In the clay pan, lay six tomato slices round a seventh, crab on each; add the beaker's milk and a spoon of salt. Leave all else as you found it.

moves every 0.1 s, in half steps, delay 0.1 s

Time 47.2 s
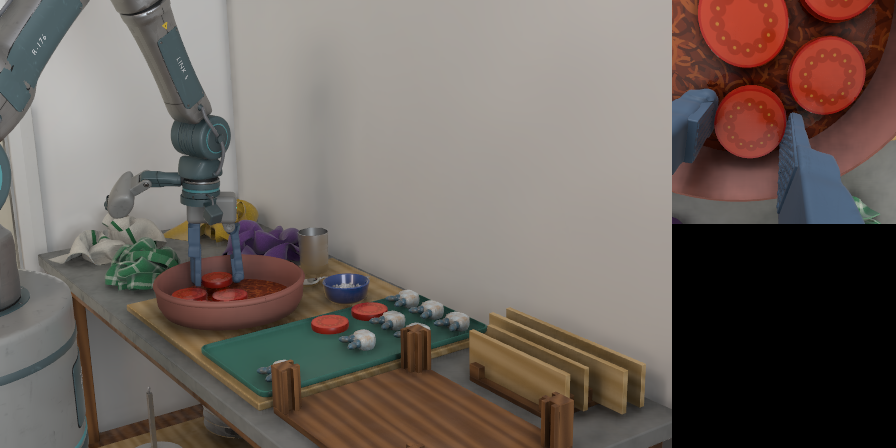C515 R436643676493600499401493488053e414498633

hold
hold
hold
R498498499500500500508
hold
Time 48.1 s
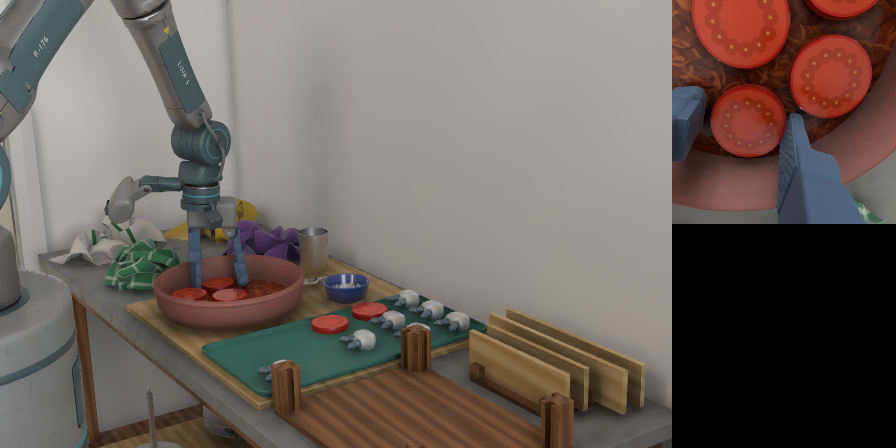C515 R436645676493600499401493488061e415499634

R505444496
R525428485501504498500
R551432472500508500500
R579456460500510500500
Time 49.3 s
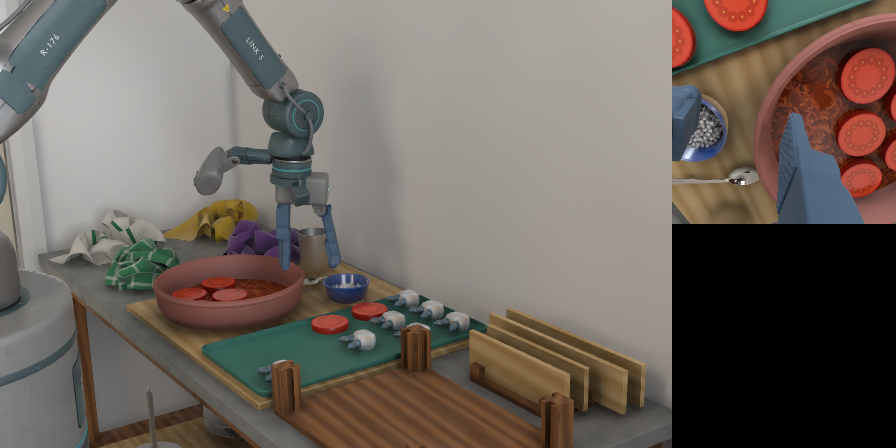C515 R479630656493600501400493506064e432497615

R597510450500512500500
R567526465
R532536481499504497500
R507528495499502497500
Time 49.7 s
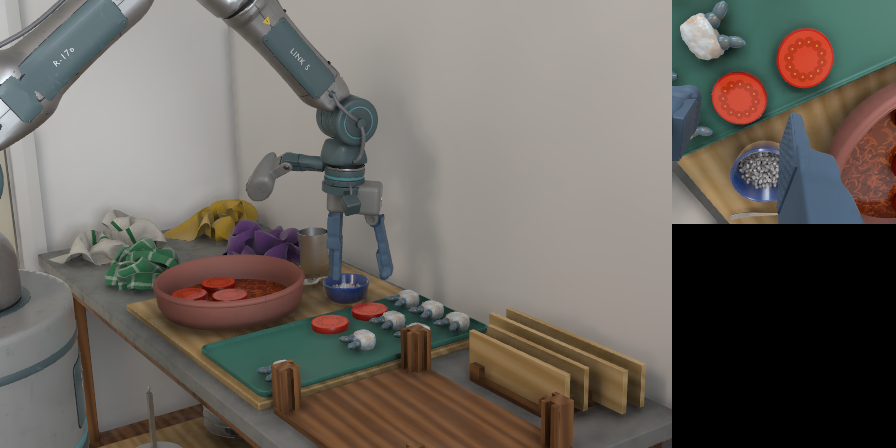C515 R498633647492600501401492514064e443504610

hold
hold
hold
hold
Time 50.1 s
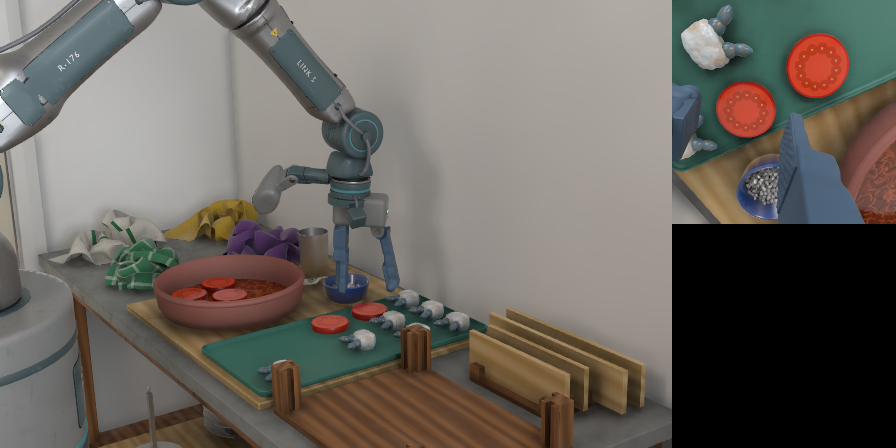C515 R500637647493600501401493515064e445506611

hold
R497498501
hold
hold
hold
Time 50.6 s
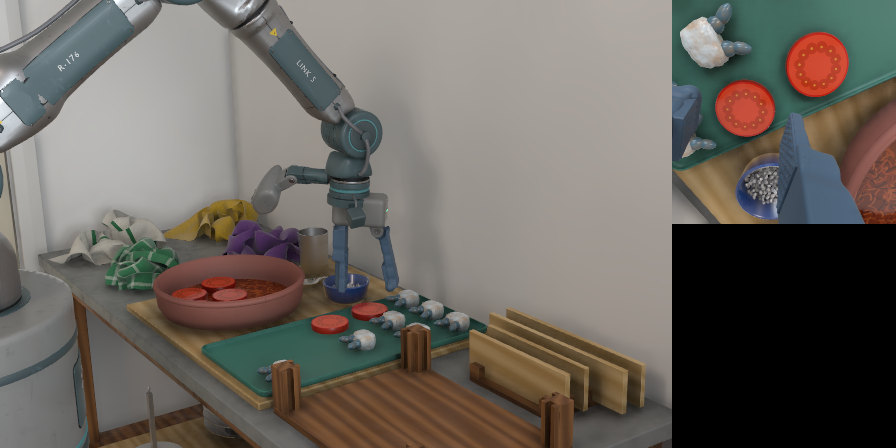C515 R499637647494600501401493515064e445506611

R501520494500496500497
R505540491500492500500
R507546492
R507530495
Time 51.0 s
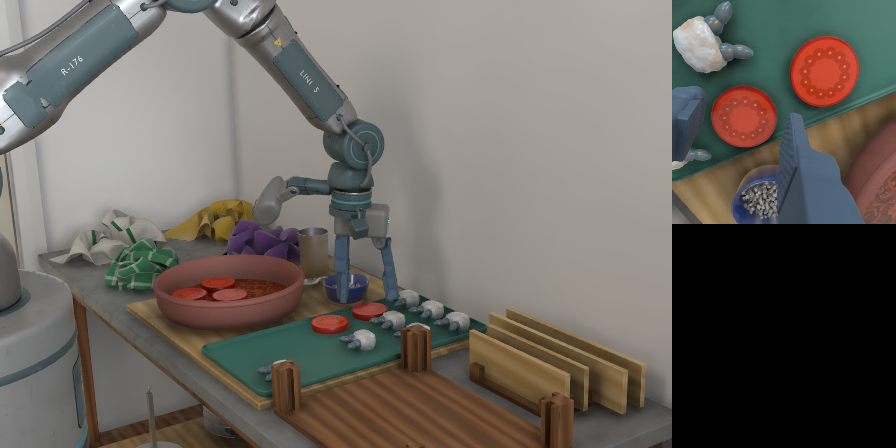C515 R500643646493600501401493511061e446509612

R509514496
R515502495
R512498495
hold
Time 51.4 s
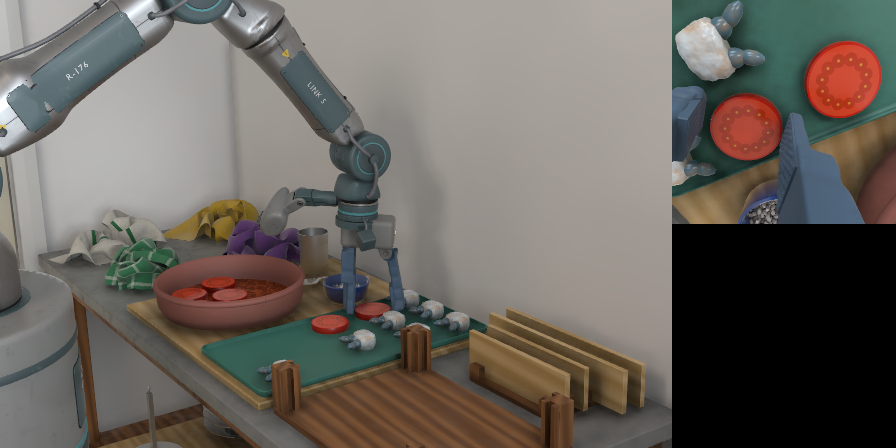C515 R503646646493600501401493511061e449513612

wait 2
R497498501
R496502502
R495508501
R498510499
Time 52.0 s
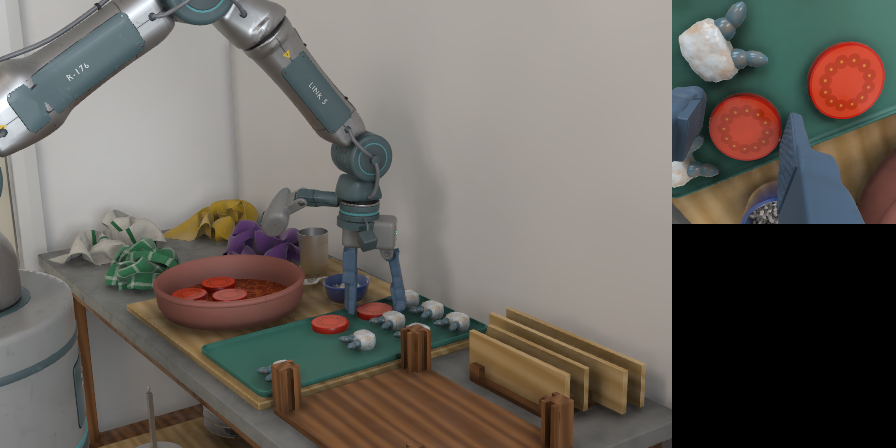C515 R503646646493600501401493511061e449513612

R499508497
hold
hold
R498498499500498500492
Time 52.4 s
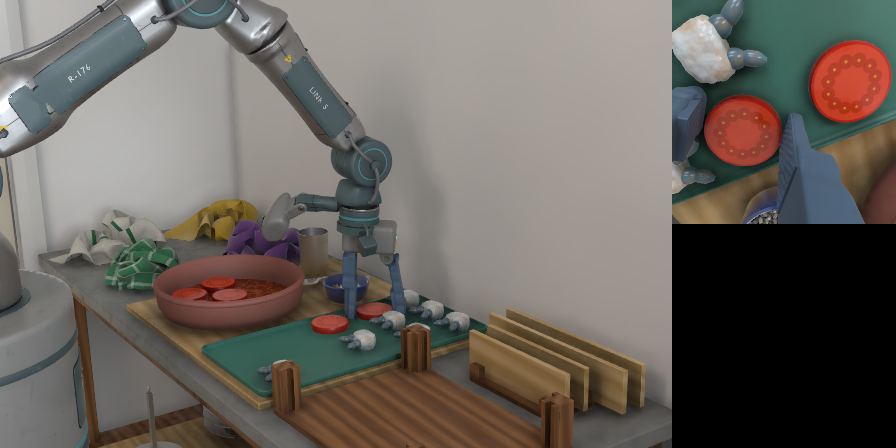C515 R503648646493600501401493511061e450514613

hold
hold
hold
hold
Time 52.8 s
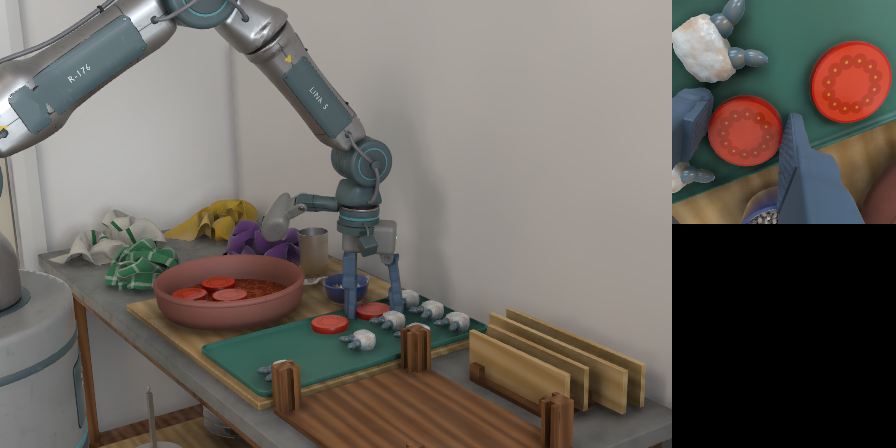C515 R503648646493600501401493510056e450514613

hold
hold
hold
hold
R498498499501500498497
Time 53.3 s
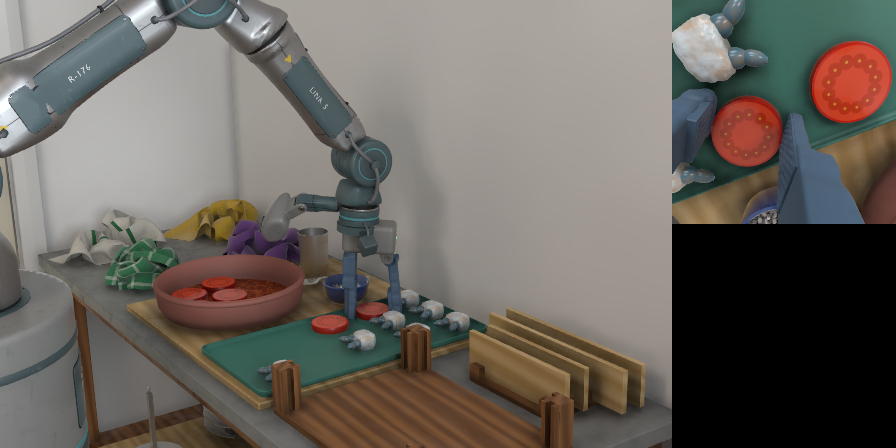C515 R503648646493600501401493510054e450514613

R498498499501500498496
R498498499500500500509
hold
hold
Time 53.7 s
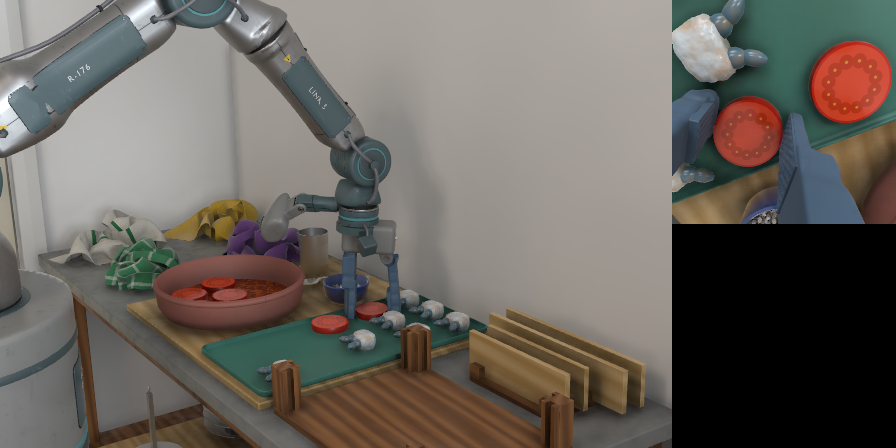C515 R503648646494600501401494510052e450514613

hold
hold
hold
R498472499
R496446500500502500500
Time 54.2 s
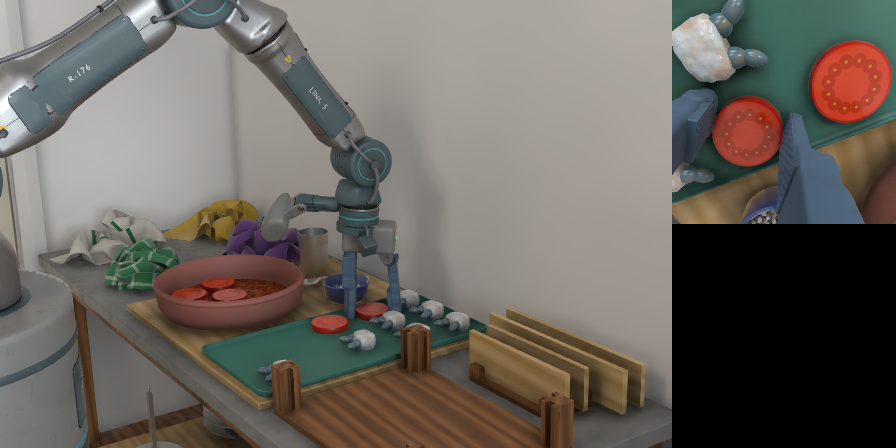C515 R503648646493600501401493510053e450514613

R488422505501508498500
R476420514500514500500
R455436534500528500500
R432462553500542500500
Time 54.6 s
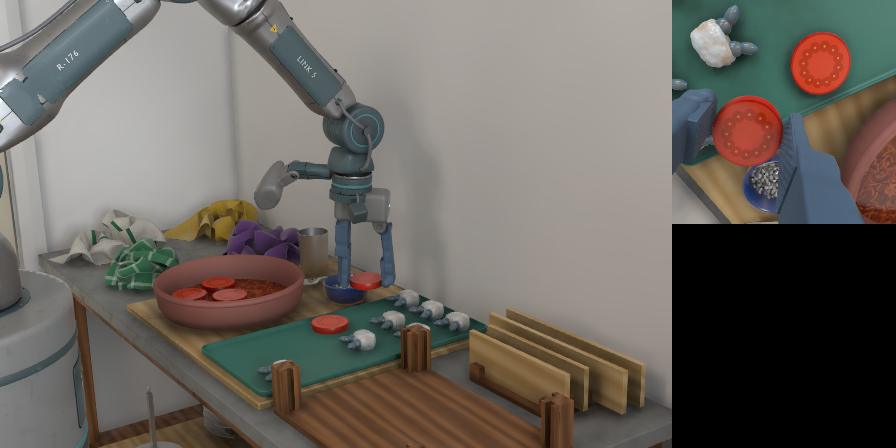C515 R500633648494600501402494518053e444506611

R417484563498550499500
R413492565500554500500
R413498565500554500500
R413498565502554501500
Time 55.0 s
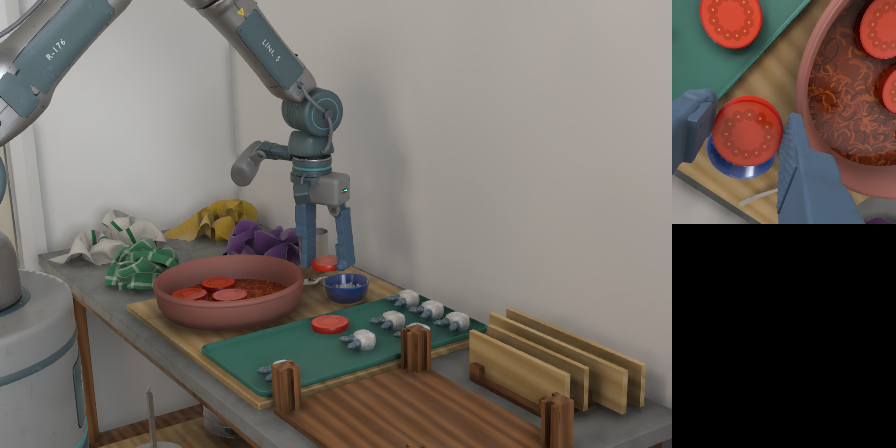C515 R483630661495600502414495551053e434499616

R412498567503554499500
R413496565503556499500
R416496560502552501500
R424500555503548502500
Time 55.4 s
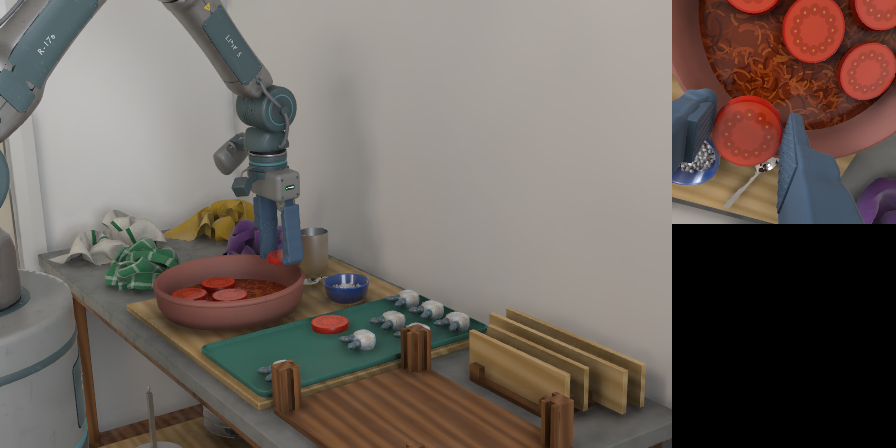C515 R465631674497600504440495580053e425496623

R446510538503534502500
R469520521502520501500
R490516506
R497506501
